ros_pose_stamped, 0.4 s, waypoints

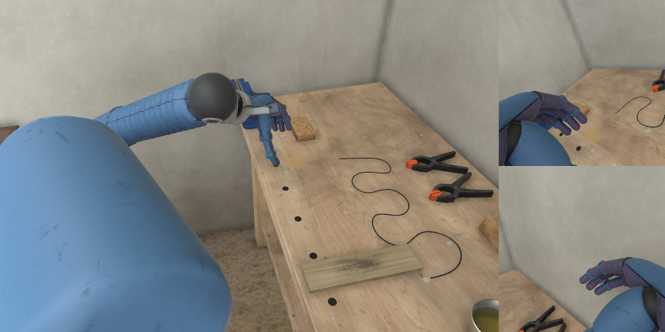R 802 -326 281, 36 67 -65, 92 -36 13, 116, tips 15 -27 139, 23 111 142, 6 111 142, -11 111 137. L 605 125 233, 27 -31 -91, -93 -32 -16, 96, tips 15 14 141, 23 -97 142, 6 -97 142, -10 -98 137. Camera 28 -204 704, 63 46 -63, 56 -83 -4
right_pose: {position: {x: 0.8018, y: -0.3262, z: 0.2807}, orientation: {x: -0.735, y: -0.535, z: -0.375, w: 0.183}}
right_gripper: {position: 0.1162}
right_thumb: {thumb_x: 0.0150, thumb_y: -0.0270, thumb_z: 0.1387}
right_index: {index_x: 0.0230, index_y: 0.1107, index_z: 0.1422}
right_middle: {middle_x: 0.0061, middle_y: 0.1109, middle_z: 0.1421}
right_ring: {ring_x: -0.0106, ring_y: 0.1115, ring_z: 0.1375}
left_pose: {position: {x: 0.6051, y: 0.1247, z: 0.2326}, orientation: {x: 0.786, y: -0.581, z: 0.205, w: 0.049}}
left_gripper: {position: 0.0961}
left_thumb: {thumb_x: 0.0153, thumb_y: 0.0143, thumb_z: 0.1408}
left_index: {index_x: 0.0230, index_y: -0.0966, index_z: 0.1422}
left_middle: {middle_x: 0.0059, middle_y: -0.0969, middle_z: 0.1421}
left_ring: {ring_x: -0.0104, ring_y: -0.0980, ring_z: 0.1374}

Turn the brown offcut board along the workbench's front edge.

right_pose: {position: {x: 0.8017, y: -0.3272, z: 0.2805}, orientation: {x: -0.735, y: -0.535, z: -0.375, w: 0.183}}
left_pose: {position: {x: 0.5876, y: -0.0225, z: 0.1584}, orientation: {x: 0.861, y: -0.481, z: 0.166, w: 0.031}}
left_gripper: {position: 0.0960}
left_thumb: {thumb_x: 0.0154, thumb_y: 0.0145, thumb_z: 0.1408}
left_index: {index_x: 0.0229, index_y: -0.0968, index_z: 0.1421}
left_middle: {middle_x: 0.0059, middle_y: -0.0974, middle_z: 0.1420}
left_ring: {ring_x: -0.0105, ring_y: -0.0972, ring_z: 0.1374}
